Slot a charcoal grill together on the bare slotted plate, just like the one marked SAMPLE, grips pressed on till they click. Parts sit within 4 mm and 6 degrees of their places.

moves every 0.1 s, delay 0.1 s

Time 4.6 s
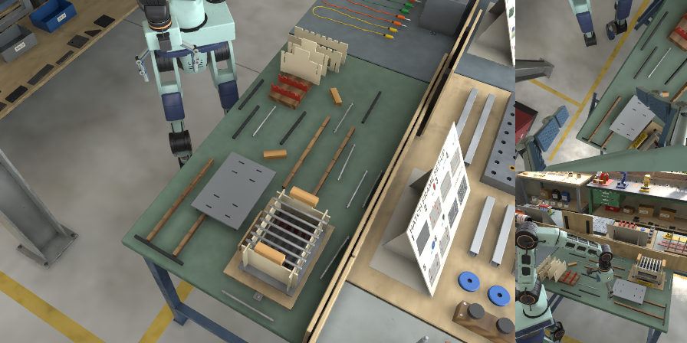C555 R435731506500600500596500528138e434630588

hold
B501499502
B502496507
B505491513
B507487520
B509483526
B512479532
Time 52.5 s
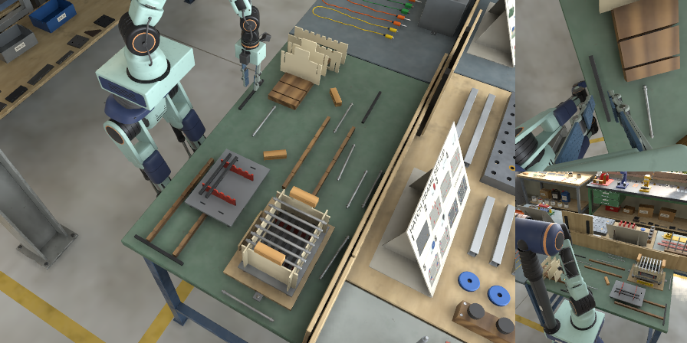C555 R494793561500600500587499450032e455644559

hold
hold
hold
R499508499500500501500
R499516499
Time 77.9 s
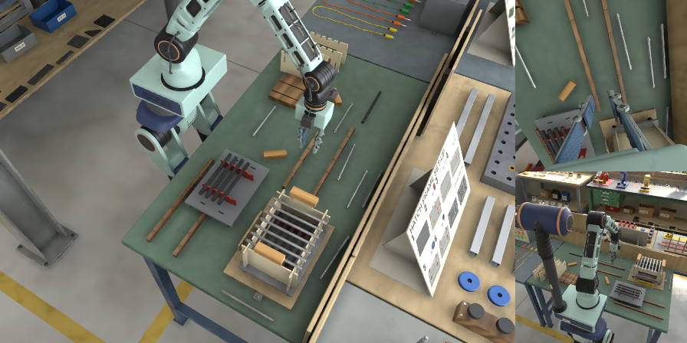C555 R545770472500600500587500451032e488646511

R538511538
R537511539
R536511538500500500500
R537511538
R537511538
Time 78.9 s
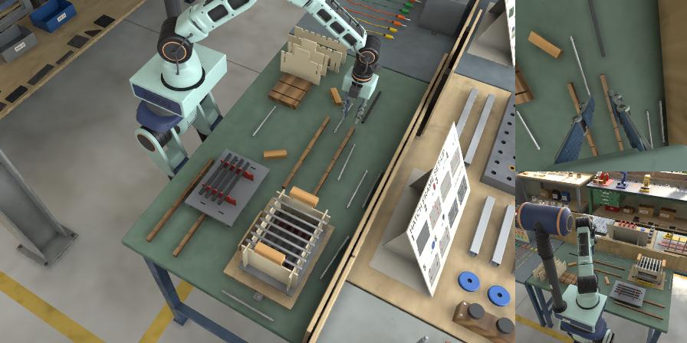C555 R585782513499600500587501451032e512667529

R537511538
R536512537
R535515536
R531517532
R519519520
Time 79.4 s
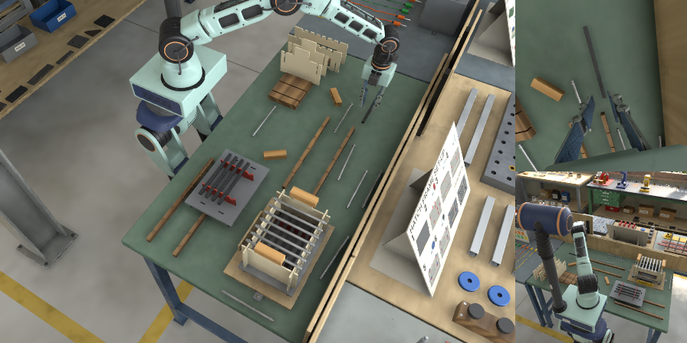C555 R604789533499600500587501451032e522688537

R508519508
R503512501
hold
hold
hold
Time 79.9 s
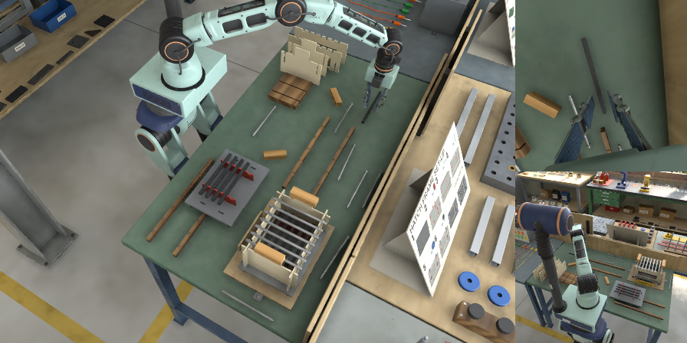C555 R606794535500600500587500451032e524693537

R498508501500501499500
R497516502
R498518502
R500515501
R500509500
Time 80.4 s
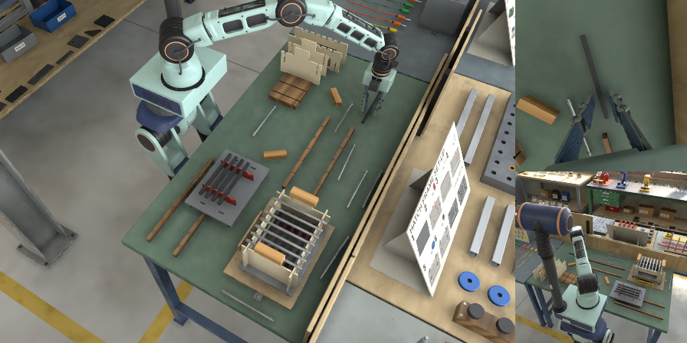C555 R605801536500600500586500450032e525696538

R500502500
hold
R500500500500500500468
hold
hold
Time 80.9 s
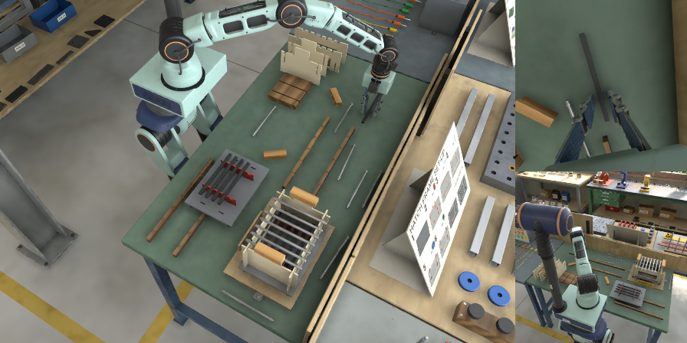C555 R605802536501600500586500450019e525696538

hold
hold
hold
R500498500
R499491500
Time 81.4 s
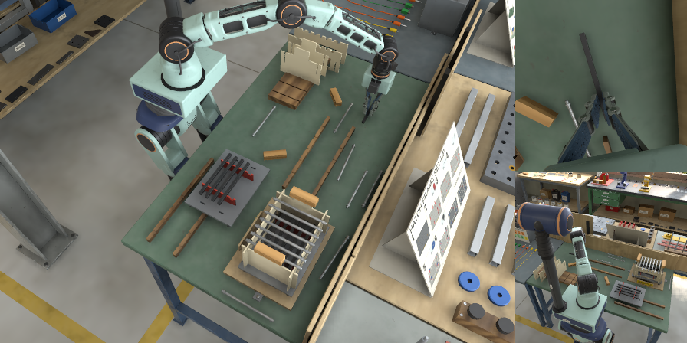C555 R605802536500600500586500450009e525696538

R497482498
R489472491
R479468482
R468474473
R461487469
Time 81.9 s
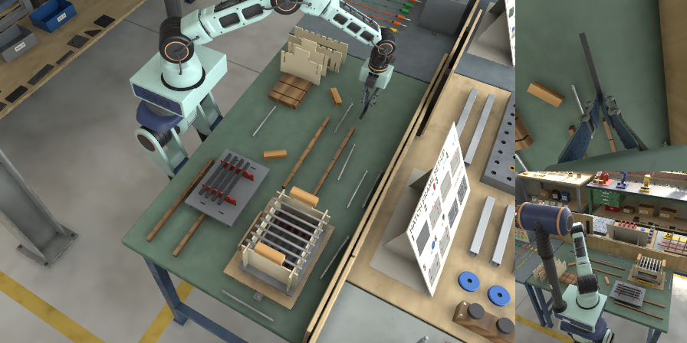C555 R597789529501600500586499450009e518678536

R458494466
R458495466
R458495466e480471481
R458495467
R458494467
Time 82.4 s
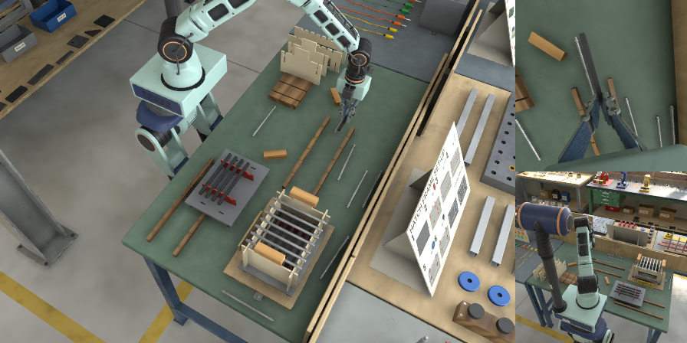C555 R574786510501600500586499450009e507660527

R458495466
R458495466
R458495466
R459494467
R459495467
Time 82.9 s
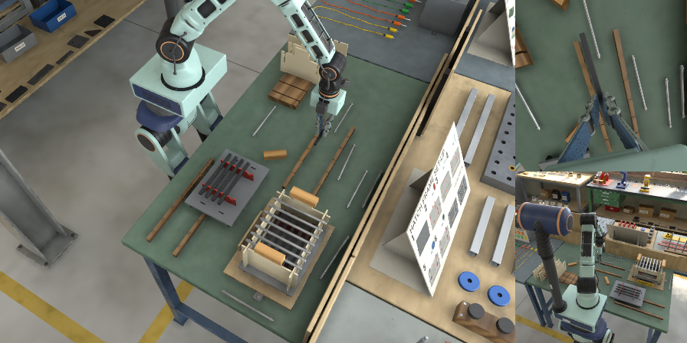C555 R552784492501600500587499450009e496650517

R458495466
R458495466500501501500
R458495467
R458495466
R458495466
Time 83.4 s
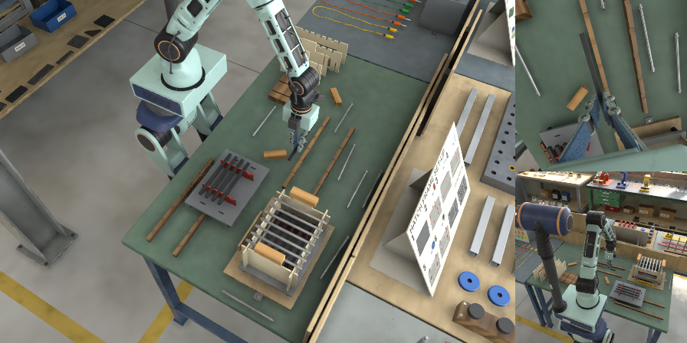C555 R529781473501600500586499449009e484644509

R458495466
R459495467
R459495467
R458495466
R458495467
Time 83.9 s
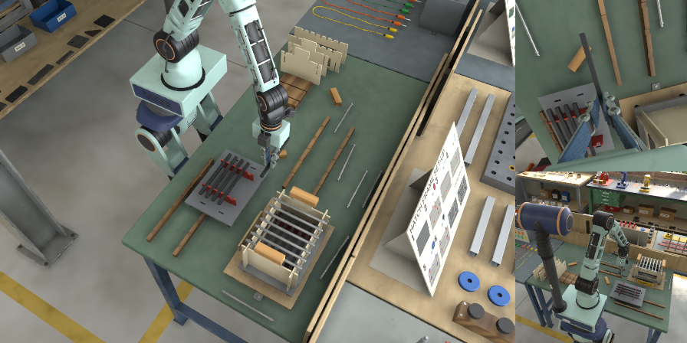C555 R506779455501600500586499449009e474640500

R459495467
R459495466
R460498467
R463503471
R476511481
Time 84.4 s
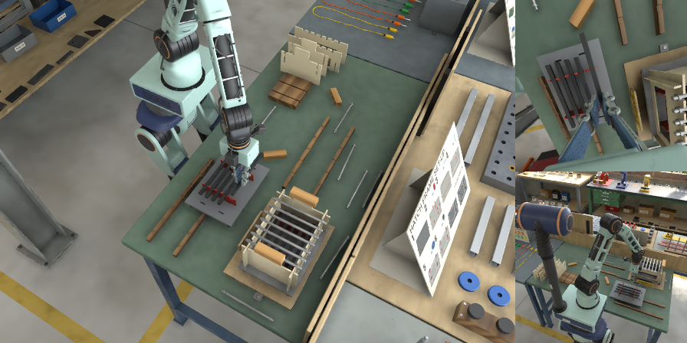C555 R485778437501600500586499449009e466641491

R490515492
R499511498
hold
hold
hold
R502503501
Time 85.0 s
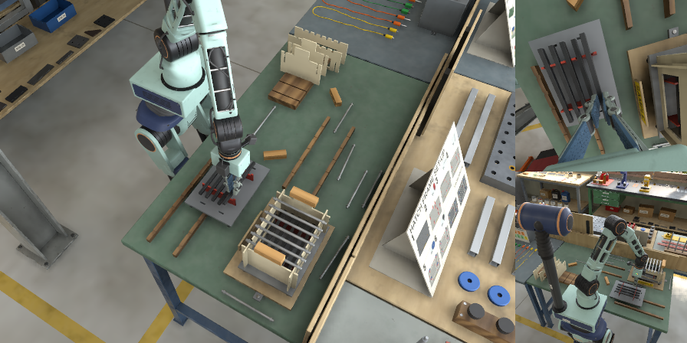C555 R482782435500600500586500449009e466643488

R503507502501500499500
R502510501
R501510500
R500509500
R500508500500500500510
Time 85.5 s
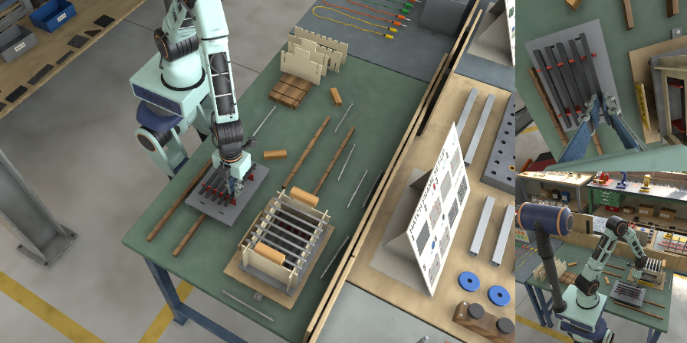C555 R483787436501600501586499449009e468646484

R500505500500500500504
R500502500
hold
R500499501
R500491500
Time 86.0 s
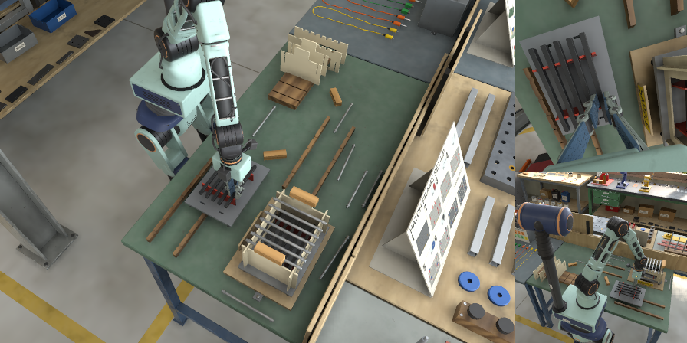C555 R483788436501600500586499449013e468646484

R501481501
R504469508500497500500e488483522
R509463518500494500515
R516471531500490500500
R522485542500486501500
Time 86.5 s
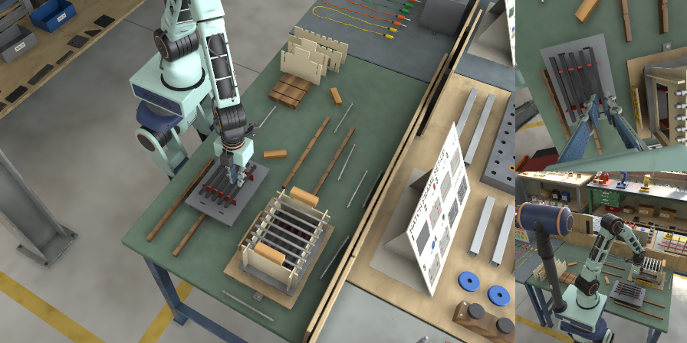C555 R487774443502600500590499457019e463638497

R525492547500485501500
R525493548500485500500
R524492548501484500500
R523492548501484500500
R523493548501485500500
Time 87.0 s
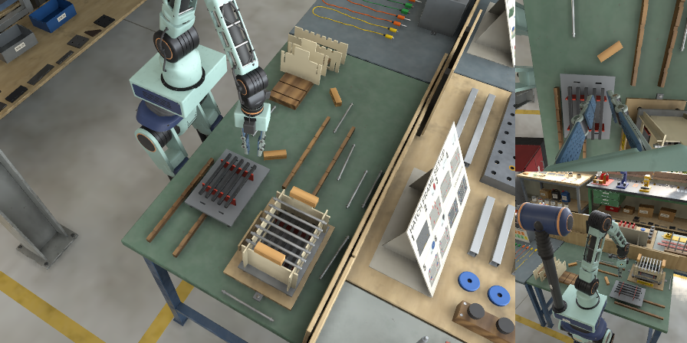C555 R500769469501600499599499485028e460632511

R523493550501484500500
R523492549501484500500
R522492549501485500500
R521492549501485500500
R521493550501484500500
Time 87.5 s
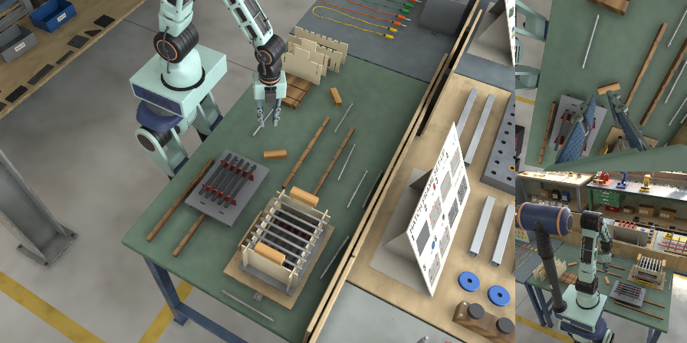C555 R512765496500600500599500514028e457630520

R521493549501484500500
R521492549501485500500
R520492550501485500500
R520493550501485500500
R520493550501484499500
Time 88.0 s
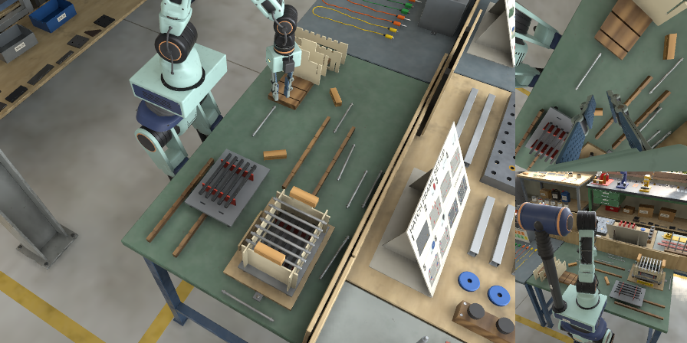C555 R523761523500600500591500542028e459630526

R519493550501484500500
R518492549501485500500
R519492550501485500500
R518493550500484500500
R518493551500484500500
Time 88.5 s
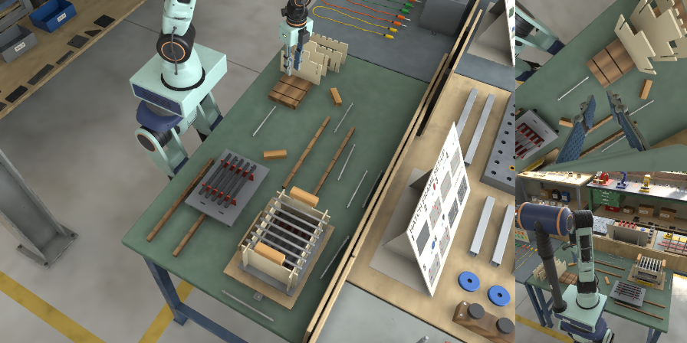C555 R533757550500600499574501567028e466632531

R518493552501485500500
R517493551501485500500
R517496549501485499500
R515501545501486499500
R509509528501491500500
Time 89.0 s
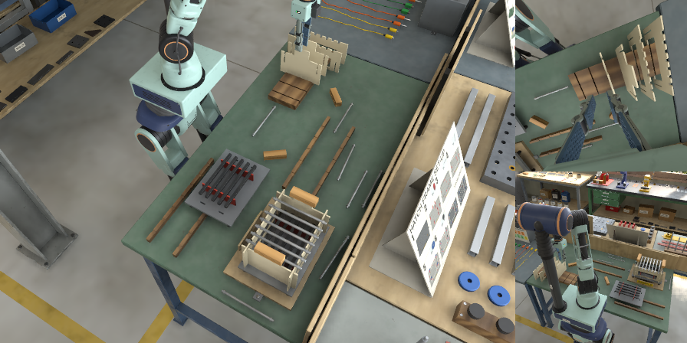C555 R541754577500600500553501585028e478638537

R504515511
R501511502
hold
hold
hold
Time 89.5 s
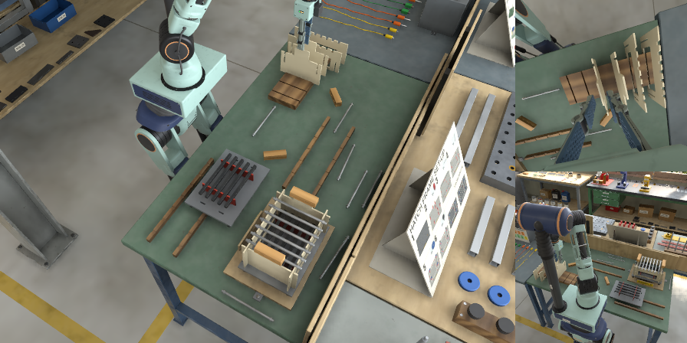C555 R542758580500600500550500586028e482640539

R500508499500499499500
R500518499
R499531500
R500541500
R500544500e524517505
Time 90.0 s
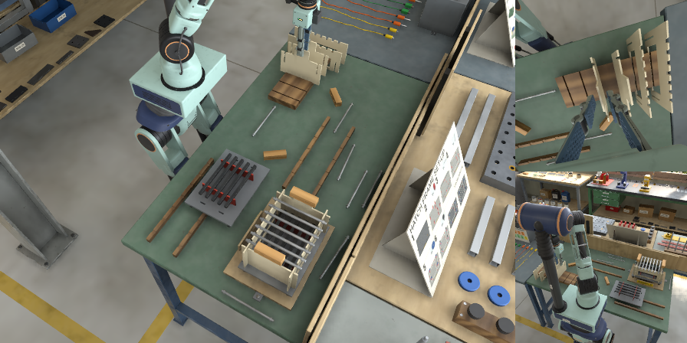C555 R542771580500600500550500587028e488644541

R500540500
R500529500
R500518500
R500507500
hold
